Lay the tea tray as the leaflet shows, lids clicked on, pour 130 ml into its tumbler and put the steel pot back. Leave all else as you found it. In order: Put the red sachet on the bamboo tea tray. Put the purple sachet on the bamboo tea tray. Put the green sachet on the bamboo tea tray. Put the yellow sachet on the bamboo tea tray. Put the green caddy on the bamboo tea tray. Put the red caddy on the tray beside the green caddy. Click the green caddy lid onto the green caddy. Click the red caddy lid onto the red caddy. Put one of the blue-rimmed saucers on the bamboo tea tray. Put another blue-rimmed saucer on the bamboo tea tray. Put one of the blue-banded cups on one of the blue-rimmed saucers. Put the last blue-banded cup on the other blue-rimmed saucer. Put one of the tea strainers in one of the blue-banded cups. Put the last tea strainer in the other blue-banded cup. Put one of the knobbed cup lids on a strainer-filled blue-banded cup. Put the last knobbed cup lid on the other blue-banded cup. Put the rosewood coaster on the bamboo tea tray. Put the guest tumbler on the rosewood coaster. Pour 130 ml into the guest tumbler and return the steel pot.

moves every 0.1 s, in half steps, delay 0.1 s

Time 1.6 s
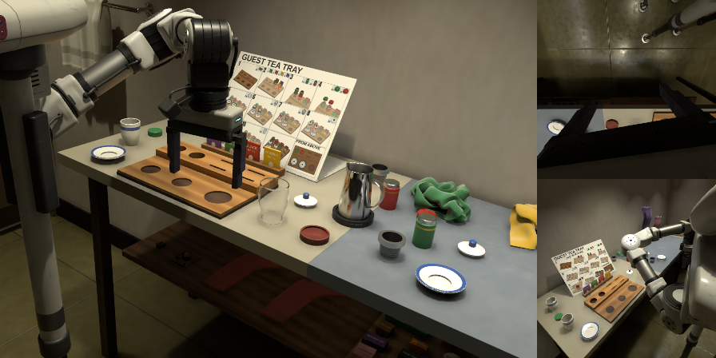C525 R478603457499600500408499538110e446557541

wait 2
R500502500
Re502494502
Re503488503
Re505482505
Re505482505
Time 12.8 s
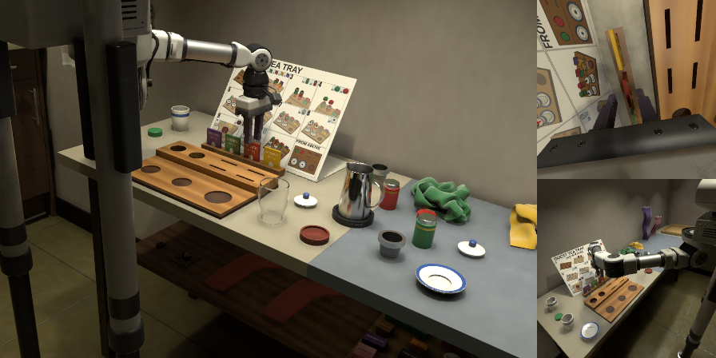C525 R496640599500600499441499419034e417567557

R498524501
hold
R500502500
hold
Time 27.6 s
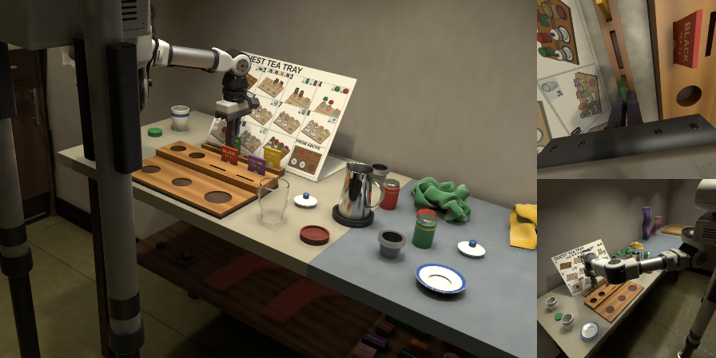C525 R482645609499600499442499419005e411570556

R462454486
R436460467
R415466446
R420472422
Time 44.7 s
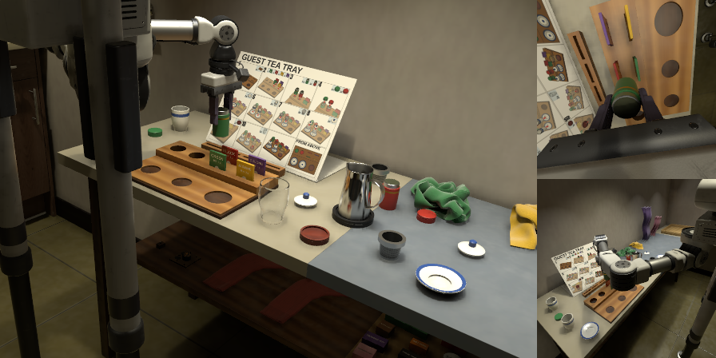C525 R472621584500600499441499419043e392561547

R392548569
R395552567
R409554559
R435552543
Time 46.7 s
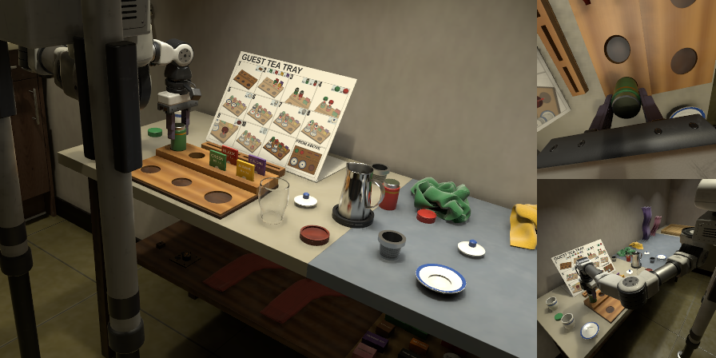C525 R444641602500600499441499419043e380570539

R500530500
R500520500
hold
hold
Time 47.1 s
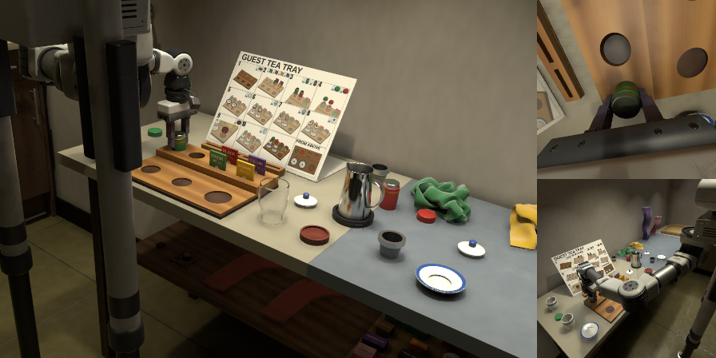C525 R444646602500600499441500419043e380574539

R500504500500500500530
hold
hold
hold
hold
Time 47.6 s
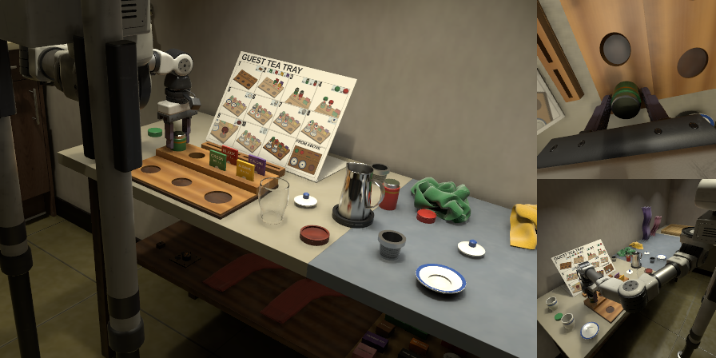C525 R444647602500600499441500419060e380575539

hold
R500490500
R500474500
R500460500
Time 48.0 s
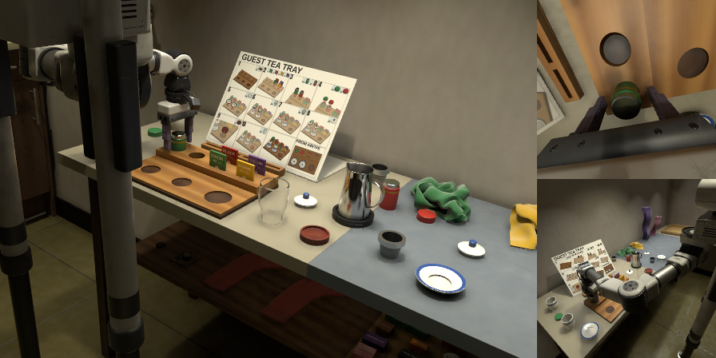C525 R444646602500600499441500419073e380574539

R501452502
R516454495500498500500
R544462482500494500500
R579472469500488500500
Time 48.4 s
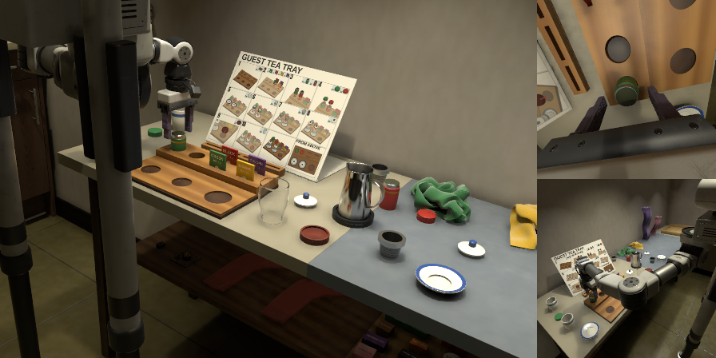C525 R445638602500600500442500419073e380570539

R606480459500482500500
R622486453500480500500
R626488452500480500500
R626490452500480500500
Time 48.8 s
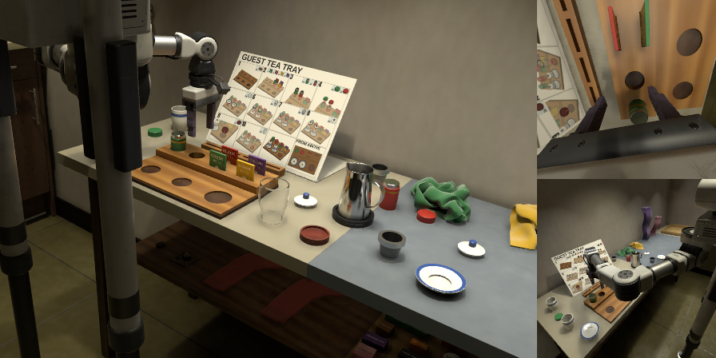C525 R464633594500600500451500413073e388567545

R628492451500480500500e585502542
R628494451500480500500e590506538
R628494451499480498500e600508535
R626494452499480498500
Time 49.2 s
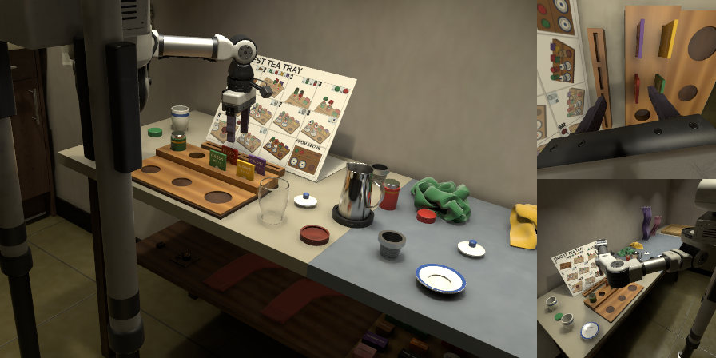C525 R490631584499600500464500407073e405567554

R628498451500480500500
R628500451500480500500
R628498451500480500500
R626498452500480497500
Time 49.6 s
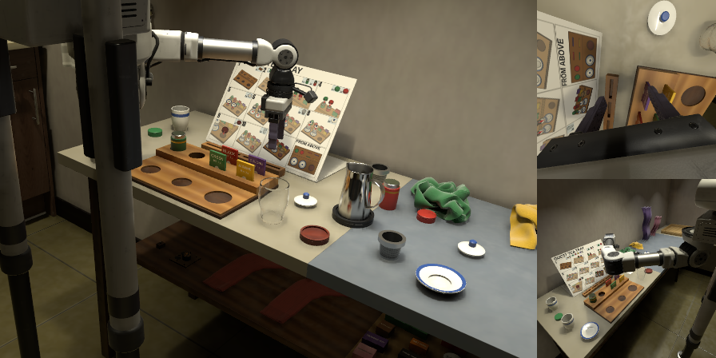C525 R515630575499600500477499403073e427567559

R628498451502480499500
R628502451500480500500
R628502451500480500500e625508478
R626504452500480497500
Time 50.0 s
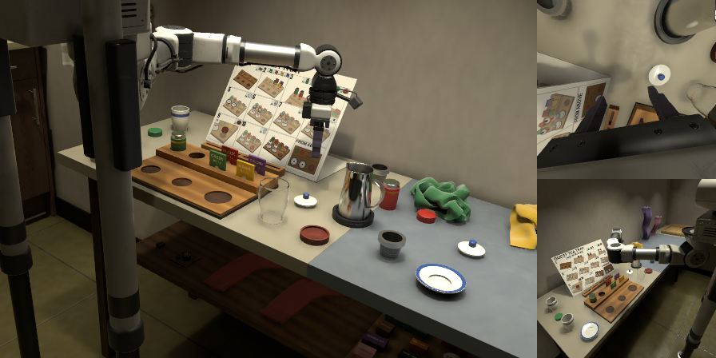C525 R541630565498600500491500400073e451567558

R628504451500480497500
R626506452502480499500
R626512452500480500500
R611516458500482500500
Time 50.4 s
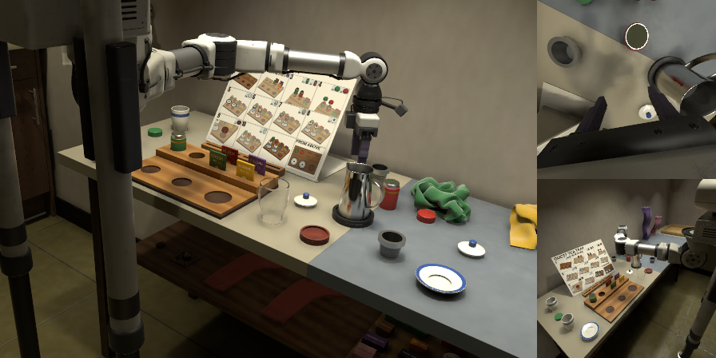C525 R566631555499600500506500400073e477568550

R585520467502488499500
R551518482502492499500
R522510493
hold
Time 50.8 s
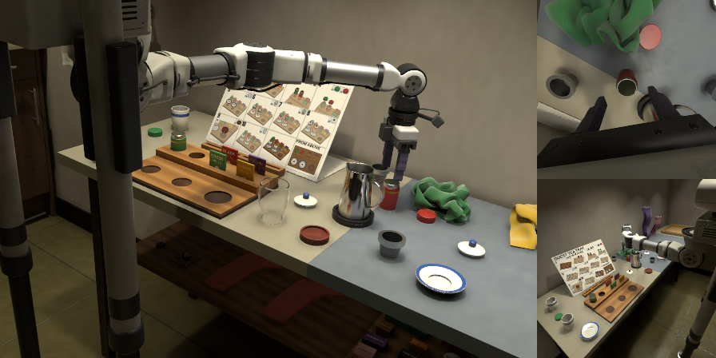C525 R584635548498600500515500401073e495570538

hold
hold
hold
R500500503
hold
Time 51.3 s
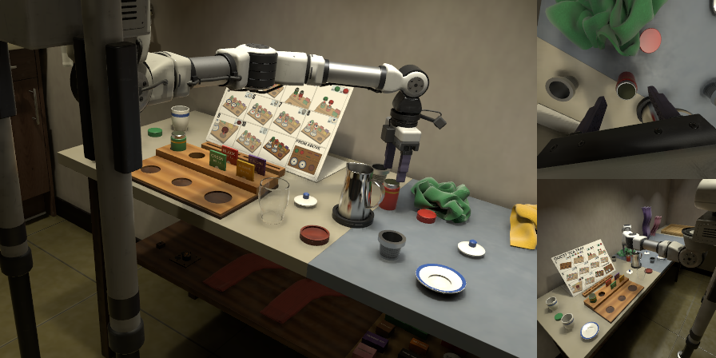C525 R584635548499600500516500401073e496570537

hold
hold
R498520501
R497540500
R497552500
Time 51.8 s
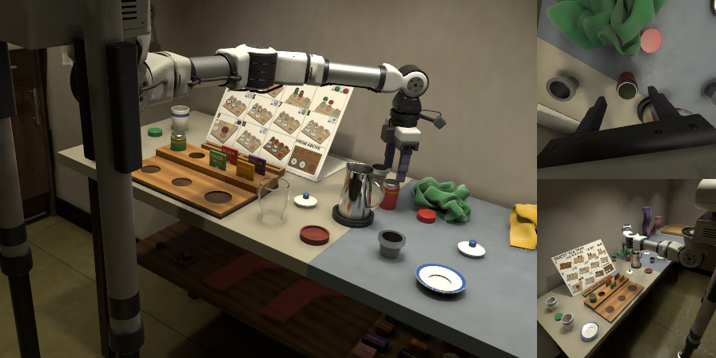C525 R584636548499600500516500401073e496570537

R499548498
R500542500
R500538500
R500524500
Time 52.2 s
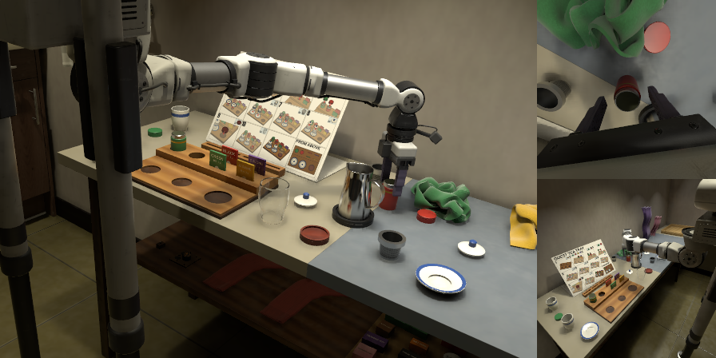C525 R584646548499600500516500401073e496575536

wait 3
R500500500500500500460
R500500500500500500460
R500500500500500500460
hold
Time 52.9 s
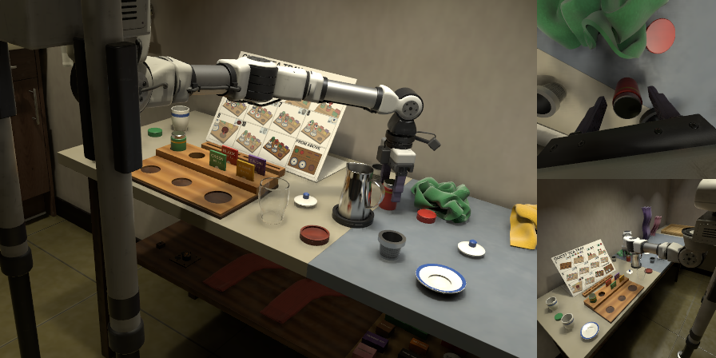C525 R584649548499600500516500401073e496577536

hold
R500500500500500500460
R500500500500500500460
R500500500500500500490
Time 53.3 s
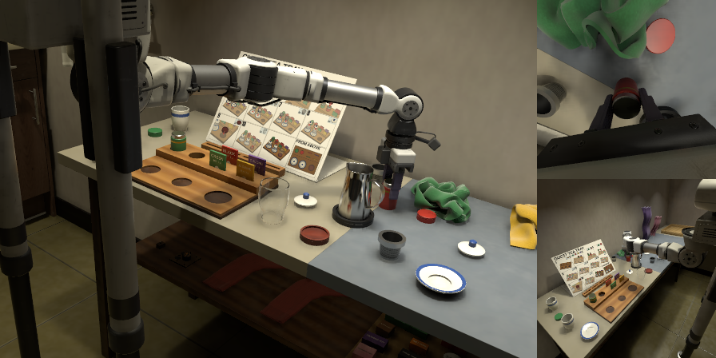C525 R584649548499600500516500401043e496577536

R490490503500500500490
R468472511500500500490
R438456523
R404448535
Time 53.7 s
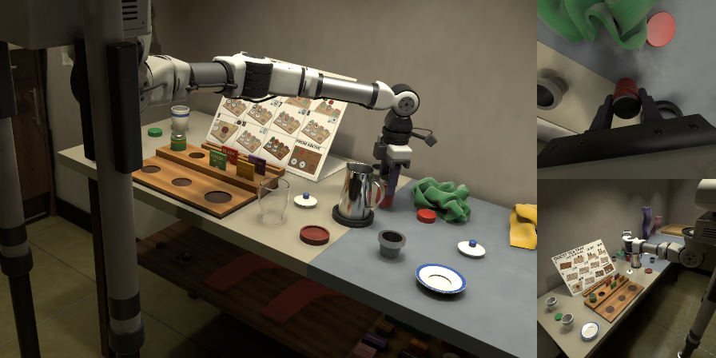C525 R580646550499600501515501401042e493576539

R380450543
R370454546e369482564
R367460546e369484552
R366464544e368484540
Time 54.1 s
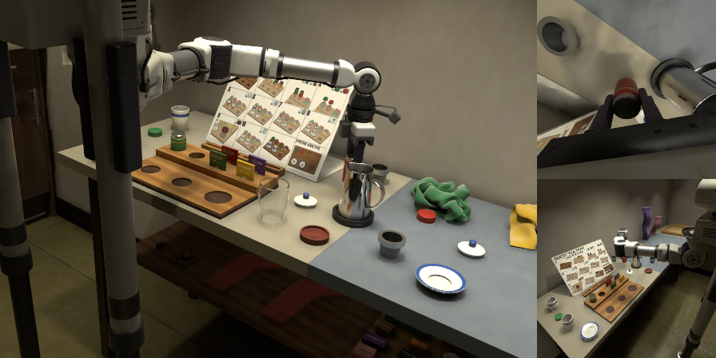C525 R557636558500600500516500401042e470571553

R366466547e370486529
R366466547
R366470547
R364474545
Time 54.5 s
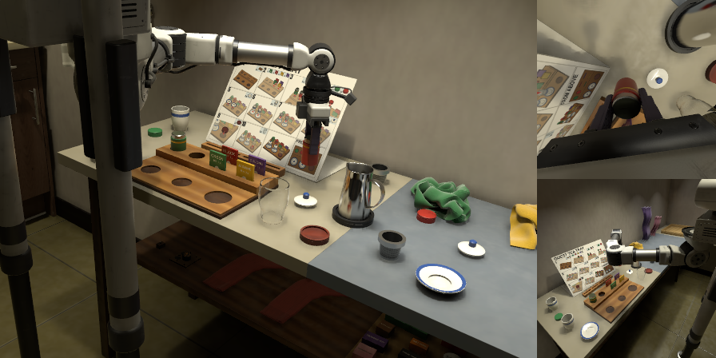C525 R531629567500600500516500401042e444568559

R364478548
R364480548
R363484546
R363488546
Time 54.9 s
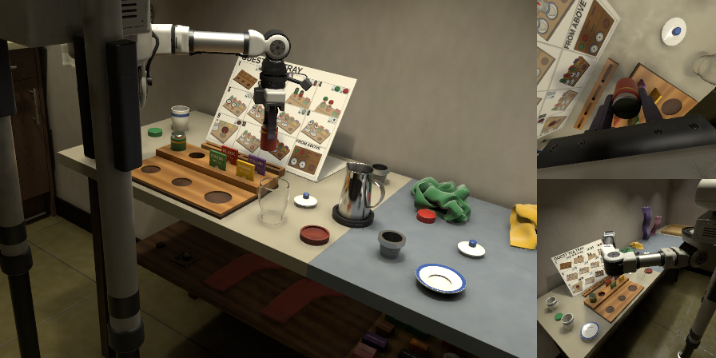C525 R504624576500600500516500401042e419565558

R364496548
R364504548
R370520546e410516455
R378540543
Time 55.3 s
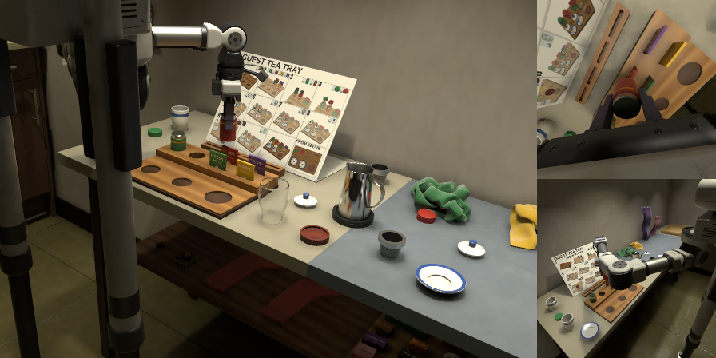C525 R476624586500600499516499401042e396564550

R403558534
R437564522
R472552509
R490528503
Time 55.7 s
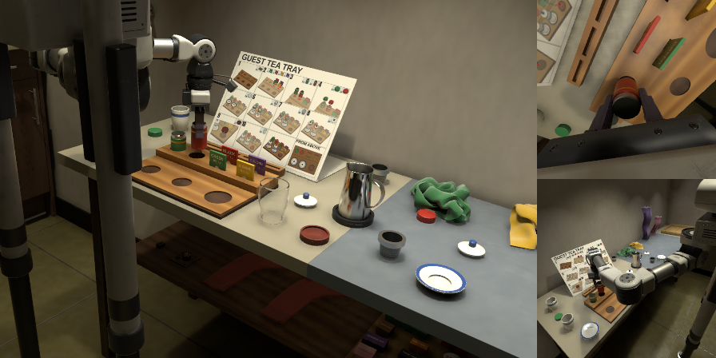C525 R459635591500600499516499401042e384570543

hold
hold
hold
R502510499500500497500
R502520499
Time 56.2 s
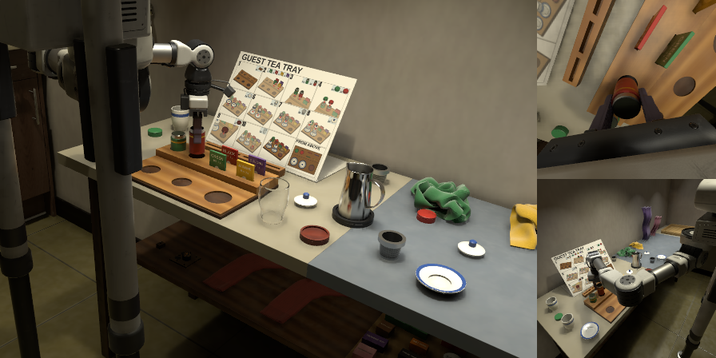C525 R458637592499600499516499401042e384571542

R500530497
R500530500
R500532500
R500528500
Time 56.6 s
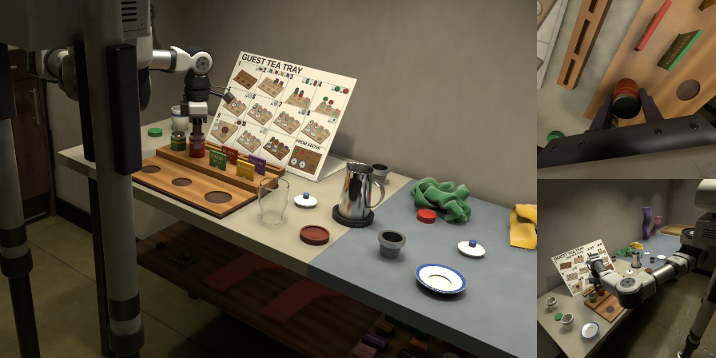C525 R459642591501600499516499401042e383574542

R500518500
hold
hold
R500504500500500500530
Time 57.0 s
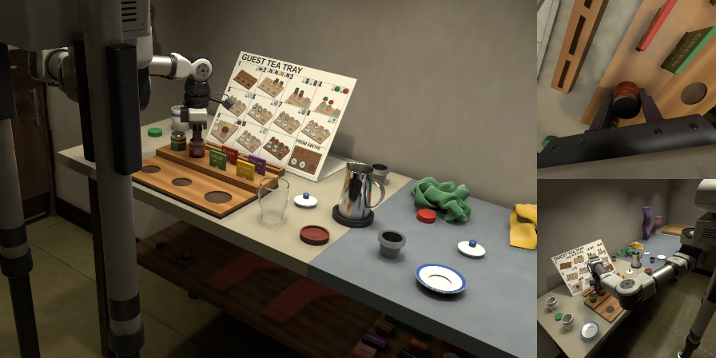C525 R459646591500600499516499401042e384576542

hold
hold
hold
hold
hold
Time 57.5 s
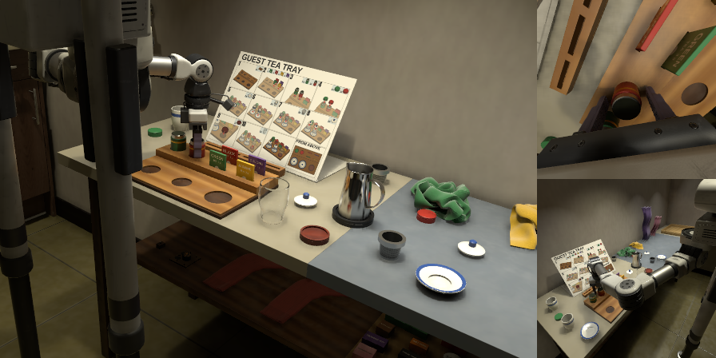C525 R459647591500600499516499401072e384576542

hold
hold
R500492500
R501476502
R501460502
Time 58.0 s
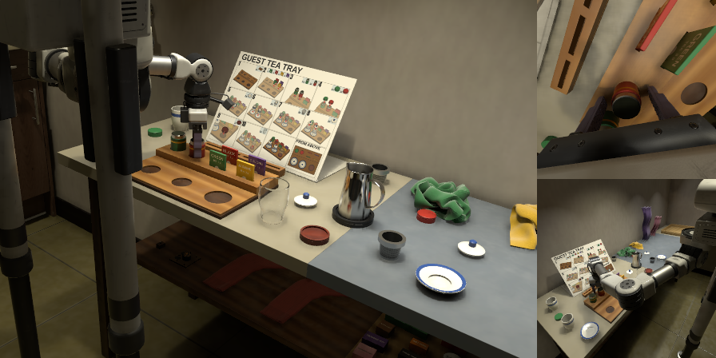C525 R459646591500600499516499401072e384576542

R500452500
R491450512499492498500
R478450531500478497500
R456462562502460496500
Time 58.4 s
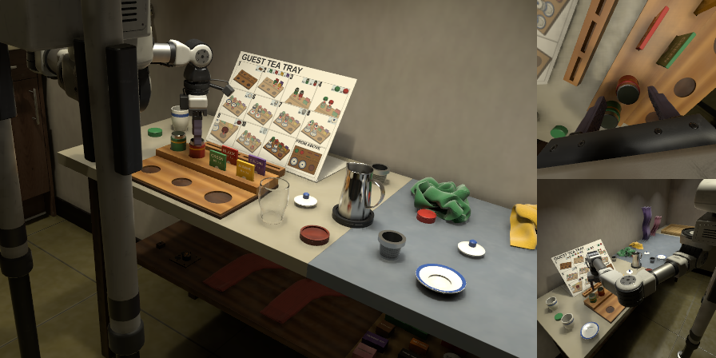C525 R458636593501600499519499402072e383571542

R436482592502440493500
R421502612503426490500e503518500
R417516620506422491500
R417526620508422494500
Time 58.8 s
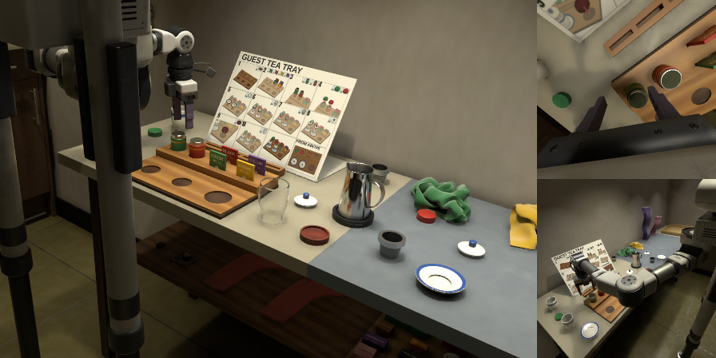C525 R445633611506600502558498418072e383570541

R419534619509422496500
R419540616509422496500
R418546615512424496500
R427550601510434497500
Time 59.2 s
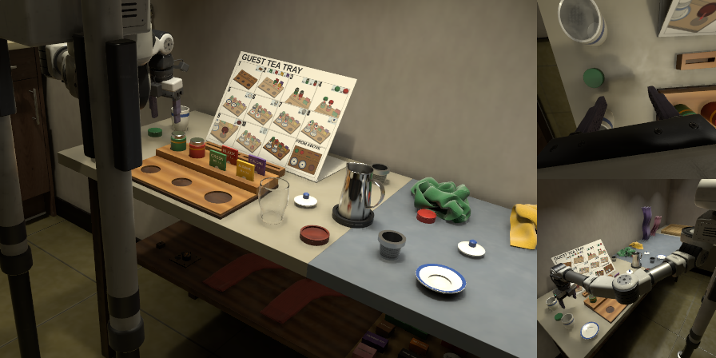C525 R428640635505599510592499460072e389574545

R447548576507452500500
R469538545506470501500
R487520522
hold
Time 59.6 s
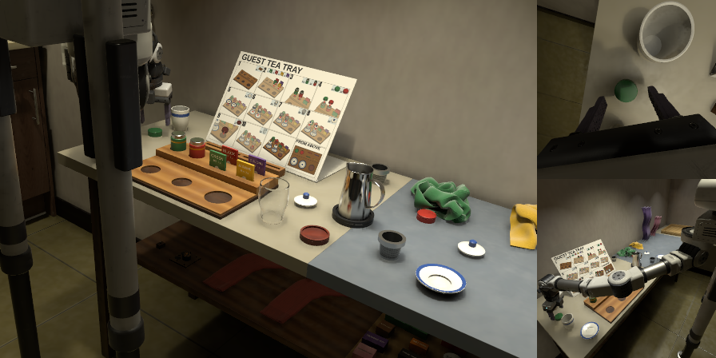C525 R418648648502599515599500489072e400578551

hold
hold
hold
R502518499
R503534498
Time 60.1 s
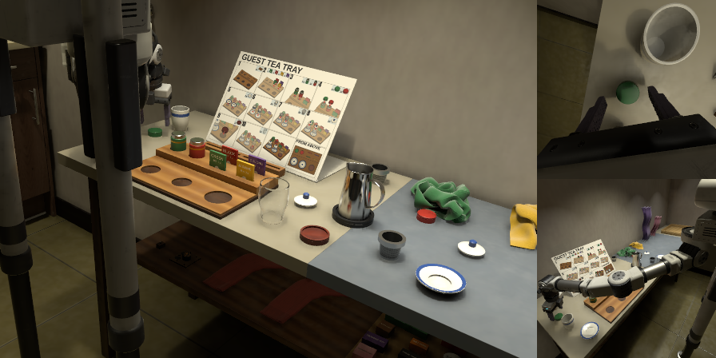C525 R418649648501599516599500489072e401578551

R503542498
R500536500
R500522500
hold
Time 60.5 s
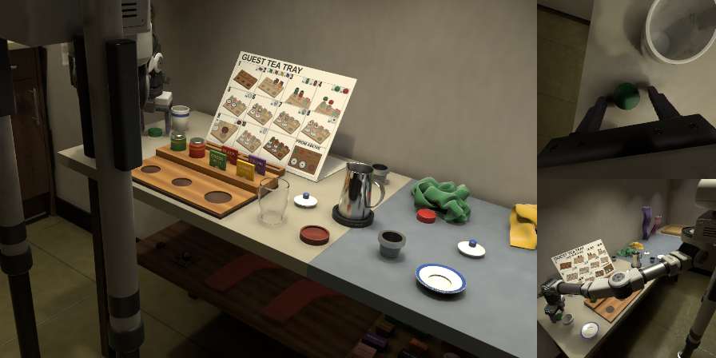C525 R419656648501599516599500489072e402582551

hold
hold
R498500501500500500460
R498500501500500500460
R500500500500500500460
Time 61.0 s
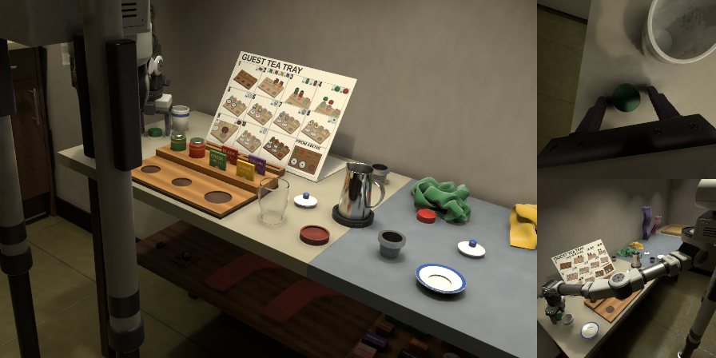C525 R419657648501599516599500489071e403582551

R500500500500500500460
R500500500500500500460
R500500500500500500490
R502496499500500500490
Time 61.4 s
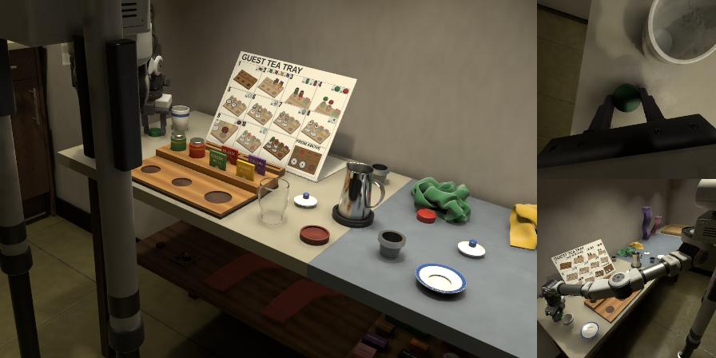C525 R419657648501599516599500489044e403582551

R506474491500500500490
R513448478
R527432453
R538430427
